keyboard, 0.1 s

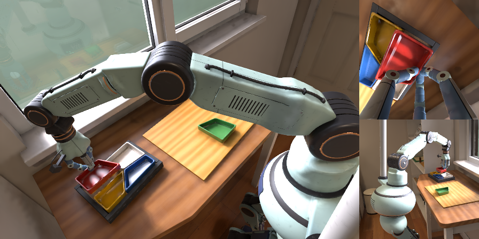R -350 601 394, 8 100 -6, -78 10 61, 0, tips 0 -9 146, 5 5 145, -5 5 146. Base. Camera 1505, -6 71 70, 100 8 0

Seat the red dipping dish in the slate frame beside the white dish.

> a1 f4 w1 z37
